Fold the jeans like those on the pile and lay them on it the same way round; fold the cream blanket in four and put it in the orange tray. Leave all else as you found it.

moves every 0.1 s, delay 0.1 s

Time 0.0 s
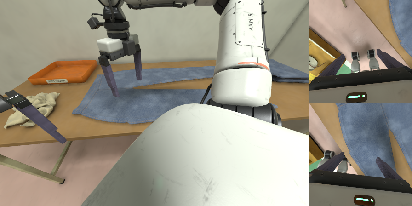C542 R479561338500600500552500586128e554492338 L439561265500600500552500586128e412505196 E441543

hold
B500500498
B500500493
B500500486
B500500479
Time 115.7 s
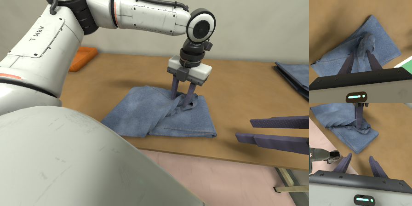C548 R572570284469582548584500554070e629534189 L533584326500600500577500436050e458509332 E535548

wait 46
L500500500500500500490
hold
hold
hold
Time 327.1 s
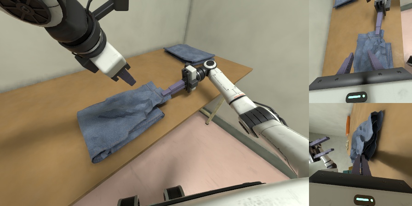C546 R514584341415531458528595514005e590574298 L479551329511579561570537439056e402495260 E490546

R488500500 L490500498500498500500 B500500491
R490500500500498500500 L491500498500497500500 B500500494
R492500500500498500500 L492500498 B500500496
R493500500 L494500498499499500500 B500500498
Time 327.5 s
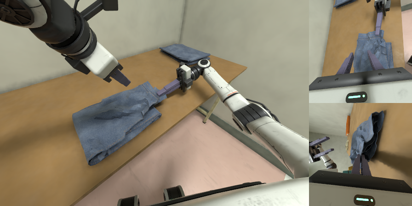C546 R509584341416531455527595515005e586573300 L476551328509579561572537442056e400495258 E490546

R495500500500499500500 L495500498499499500500
R497500500 L497500499
R498500500
hold
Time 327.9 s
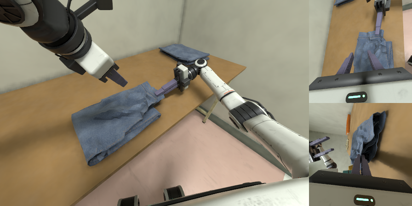C546 R507584341417531454527595515005e584572301 L473551328509579561573536442056e398496257 E490546

R499500500 L499500500500499500500
hold
hold
hold
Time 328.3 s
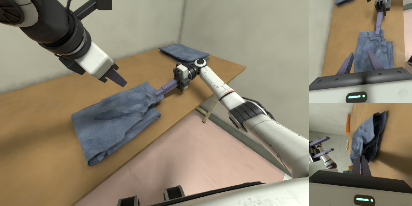C546 R507584341417531454527595515005e584572301 L473551328508579561574536443056e398495257 E490546

E507501
E529502
E559505
E583506
E587507
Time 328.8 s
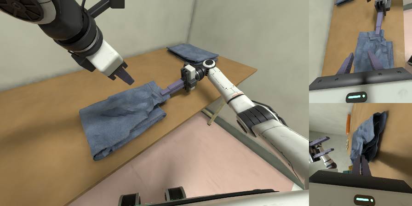C547 R523584340411531466529595511005e594572288 L488551331517579559564536433056e404495273 E499547

E568505
hold
hold
hold
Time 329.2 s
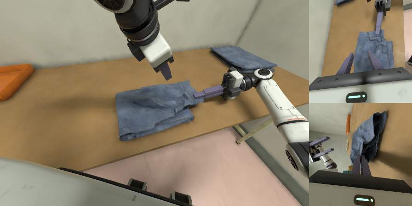C548 R553583331405531492531595503005e607571262 L517550332532579552543536418056e420495299 E514548

hold
hold
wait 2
L506502507497502499500
L513504514493504499503
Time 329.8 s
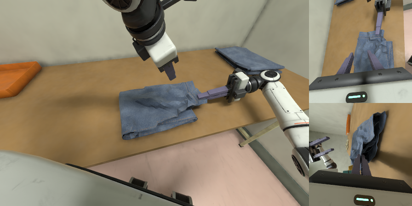C548 R554583330405531493531595502005e607571261 L518550333533579551542536417056e421496301 E515548

L520508521489506498500
L524511524488507497504
L526514526487508497500
L526516526487508497505
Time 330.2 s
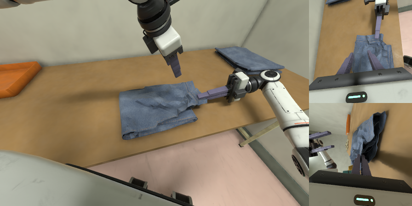C548 R554583330405531493531595502005e607571261 L527554342539585534535520409060e428504308 E515548

L525517525487508497500
L524518525488507497500e532521513
L524520526493504498500
L523523527498501499500
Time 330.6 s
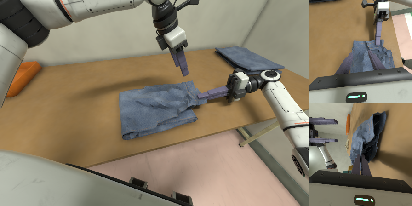C548 R554583330405531493531595502005e607571261 L538562353545588512525500403062e442513313 E515548

L520524526
L517524523
L514520518
L510514513
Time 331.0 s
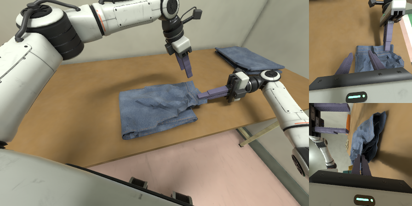C548 R554583330405531493531595502005e607571261 L546571362546588510524499403062e452519315 E515548

L505507507
hold
hold
hold
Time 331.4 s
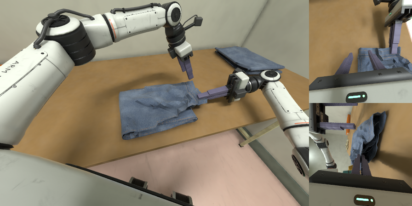C548 R554583330405531493531595502005e607571261 L549575365546588511524500403062e456522315 E515548

L500505499
L500511498
L499518498e495504501
L499521498
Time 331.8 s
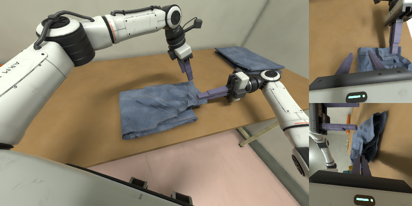C548 R554583330405531493531595502005e607571261 L549578365546588512525500403062e455523316 E515548

L499522498
L499523498
L499521499
L499518499
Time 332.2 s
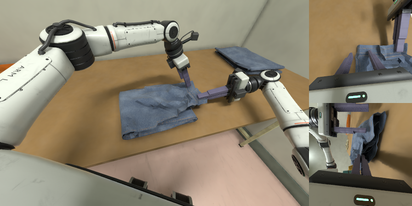C548 R554583330405531493531595502005e607571261 L548588364546588511525500403062e454528316 E515548

L499515499
L499510499
L499505499
hold
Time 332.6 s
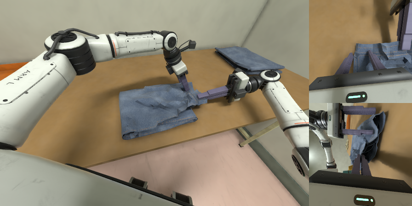C548 R554583330405531493531595502005e607571261 L548594364546588512525500403062e453530317 E515548

L500502500
hold
L500502500500500500492
hold
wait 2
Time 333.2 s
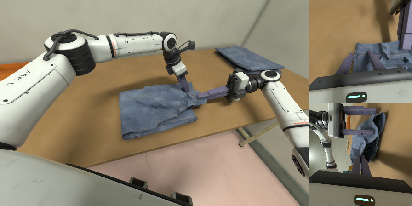C548 R554583330405531493531595502005e607571261 L548594364546588511525500403054e453530317 E515548

hold
L500501500500500501497
hold
hold
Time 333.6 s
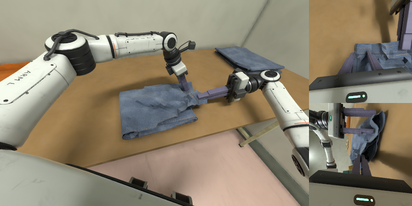C548 R554583330405531493531595502005e607571261 L548594363546588511525499403051e453530317 E515548

hold
L500501501501500500493
hold
hold
hold
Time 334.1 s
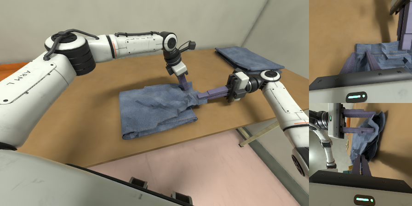C548 R554583330405531493531595502005e607571261 L548594363546588511525500403045e453530317 E515548

L499502501500500500490
hold
hold
hold
L499501501501500501490
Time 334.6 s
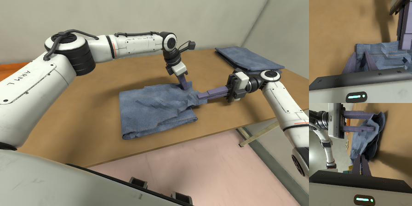C548 R554583330405531493531595502005e607571261 L548594363546588511525499403035e453530317 E515548

L499501501501500501490
hold
hold
L500502501500500500491
hold
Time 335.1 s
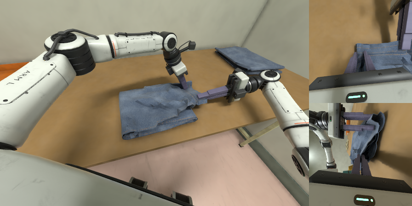C548 R554583330405531493531595502005e607571261 L548594363546588511524500403026e453530317 E515548

hold
L499501501
hold
hold
L499502502500500501491
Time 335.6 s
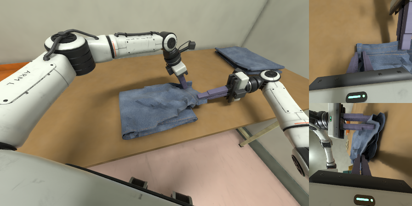C548 R554583330405531493531595502005e607571261 L548594363546588511524499403018e453530317 E515548

hold
L499502502501500500495
L499502502501499500495
hold
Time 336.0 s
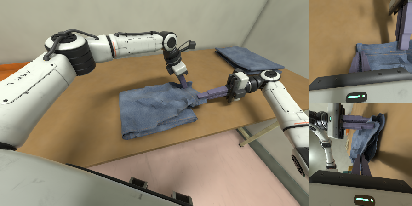C548 R554583331405531494531595502005e607571261 L548593363546588511524499403008e453530317 E515548

L499503503501500501500
hold
hold
L498499503
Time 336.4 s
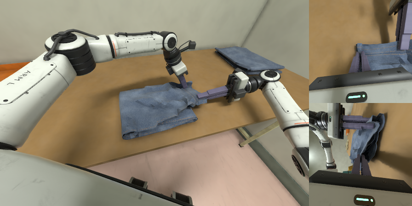C548 R554583331405531494531595502005e607571261 L548593363546588511524499403008e453530317 E515548

R500499499 L498495504
R500497500500499499500 L498489505
R499495500 L497483505e500489499
R498493499500500499500 L496477504501499500500e497485498
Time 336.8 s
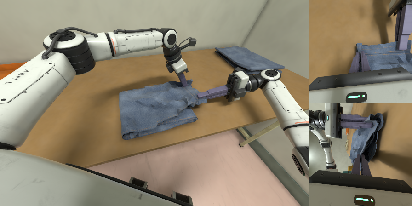C548 R554583331405532493532595503005e607571262 L547589364546588511524499403007e453528316 E515548

R498490499500500498500 L496473503
R497482498500501497500 L495467502502499498500
R493473498500501496500 L493462501503499497500
R490465497500501496500 L490458499504499497500
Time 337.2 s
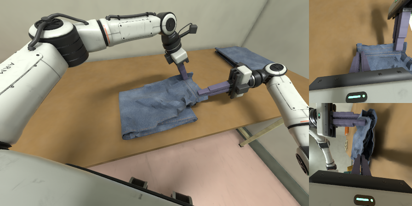C548 R553577330407535495535594502005e608570261 L545578364547587513525500403007e451523316 E515548

R489460496500501496500 L488456498504498497500e481477495
R487460496500501497500 L487457497503498497500e482477494
R485462496500501497500 L485458497503499497500
R482462495500502497500 L482459497503499496500
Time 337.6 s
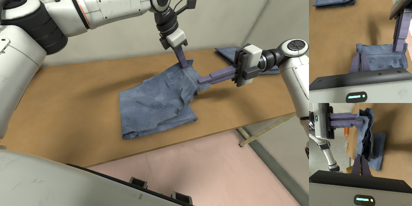C548 R547558329409542497542591501005e610563263 L539558363551584518527504404007e440513313 E515548

R480462494500502497500 L479460496503498496500
R477462493500502497500 L476460494503498496500
R474462493500502497500 L474460494503499495500e470487489
R471463493500501497500 L471462494503499495500
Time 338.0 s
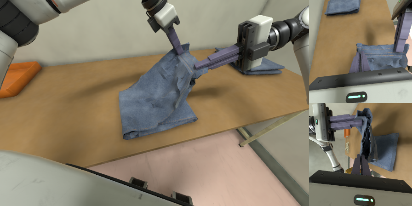C548 R537542326411546500546589500005e609555267 L529542360556580523530506405007e428508310 E515548

R470465492500501497500 L470464493504499495500
R469469492500502497500 L469467493503499496500
R468472491500502497500e491478510 L467469492503499496500
R467474491500502497500 L466473492503499496500
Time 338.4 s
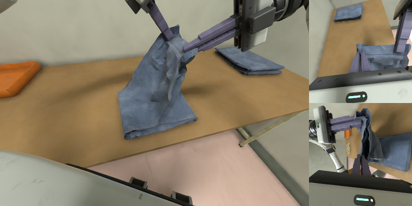C548 R523528323414551503551586499005e604546273 L516528357561575527532509405007e415507304 E515548

R466477491500502498500 L465476492502499496500
R464478491500503498500 L463477491502499496500e470502482
R462479490499503498500 L460477491502499496500
R459479489500503498500 L458478490502499496500
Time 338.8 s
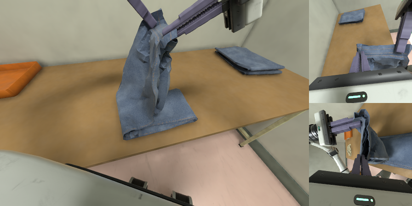C548 R507518319417555506555584496005e598537277 L500519353565570530533509406007e402508297 E515548

R457482489500503498500 L458481490502499497500
R458485489500503498500 L457484490502499497500
R458487489500503498500 L457486490502499496500
R458492489500503499500 L457490490502499496500
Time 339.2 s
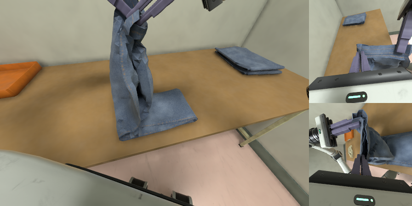C548 R489511314419558510558581493005e587527281 L482512348568565533535510407007e390514289 E515548

R459496489500502499500 L458494490502499497500
R459499489499502499500 L458498490502499497500
R458502489499503498500 L457501490502500496500
R459505489500503498500 L458503490502499496500
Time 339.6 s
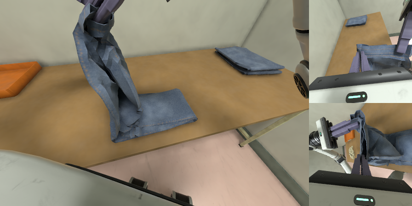C548 R471511310421560513560580490005e576521283 L464511343572561535536510407007e380522279 E515548

R462506490500502499500 L461505491502499496500
R470507492500502500500e484492500 L468507493501499497500
R476509494500501500500e488496500 L475509495501500498500
R483511495 L482510497501500499500
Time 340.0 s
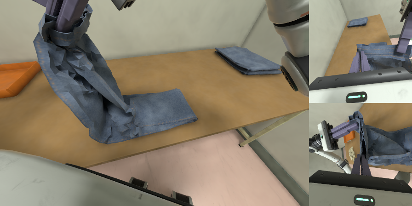C548 R457514306423562515561579489005e568518283 L450514340574556536537510408007e374529269 E515548

R487512496 L486512498501499499500
R492511498 L491511499
R496509498 L495507500
R498505499 L497503501500500500500
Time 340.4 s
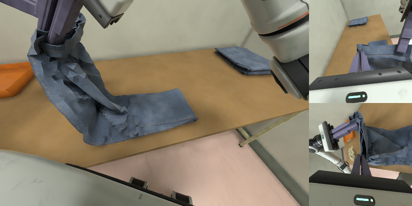C548 R453519305423562515561579489005e566520284 L446519339575555537538510408007e372533264 E515548

L498501501
R500500500
hold
L500499501
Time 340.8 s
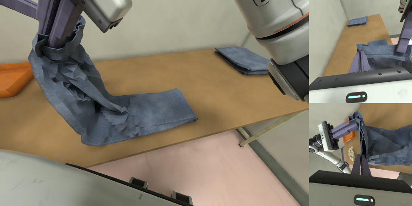C548 R453519305423562515561579489005e566520284 L446519339575555536538509408007e372533264 E515548

hold
hold
hold
hold
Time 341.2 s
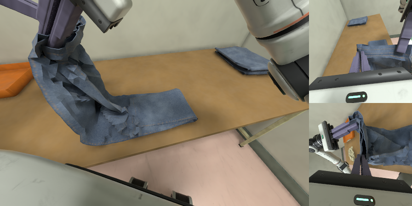C548 R453519305423562515561579489005e566520284 L446519339575555536538509408007e372533264 E515548

hold
hold
hold
hold
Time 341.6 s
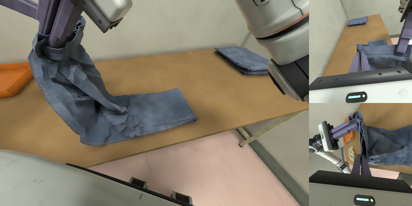C548 R453519305423562515561579489005e566520284 L446519339575555536538509408007e372533264 E515548

hold
hold
hold
hold
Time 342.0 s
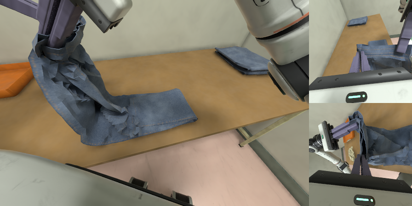C548 R453519305423562515561579489005e566520284 L446519339575556536538509408007e372533264 E515548

R502500500500500500500 L501499502 B500500501
B500500503
R502500501 L501499502 B500500505
R502500501500501500500 L502499502501500500500 B500500507
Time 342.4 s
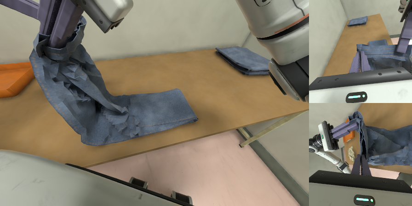C548 R453519305423562515561579489005e566520284 L446519339575556536537509408007e372533264 E515548

R504499502 L504499503501501500500 B500500509
R505499502500501500500 L506498504 B500500511
R506500503499501500500 L507498505500501499500 B500500513
R507500503499502500500 L509499505500502499500 B500500514
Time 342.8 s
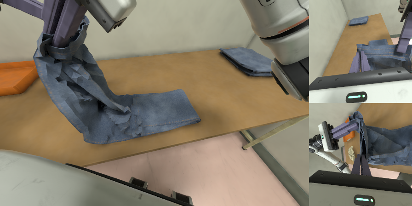C548 R455519306423562517560579487005e568520284 L449519340576555535536509407007e373532266 E515548

R509500504500502500500 L511499505501502500500 B500500516
R510499504500503500500 L513498506501502500500 B500500517
R511500504500503500500 L514498506501503500500 B500500518
R512500505500503500500 L515499507500503500500 B500500520
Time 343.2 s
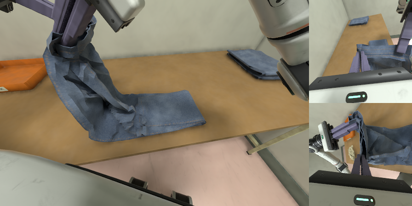C548 R458519308424562520560579485005e571521283 L453519342577555532532509406007e374531270 E515548

R513500505500503500500 L516499507500503500500e505491508 B500500521
R514500505500504500500 L517499507501503500500e505492509 B500500522
R514500505499504500500 L518498507501503500500e506492510 B500500522
R515500505499504500500 L520500507500504500500e508492513 B500500523
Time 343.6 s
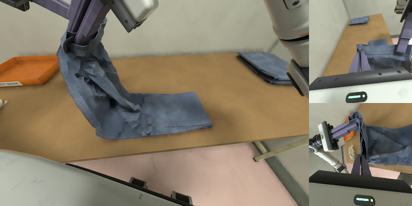C548 R465519310425562525559579481005e576521283 L462520345579555527526509404007e377526275 E515548

R516500505500504500500 L521499507501504500500e508494513 B500500524
R516499505500504500500 L521499506501504500500 B500500524
R516499504500504500500 L521499506500504499500 B500500524
R517500504500505500500 L522499506500504499500 B500500524
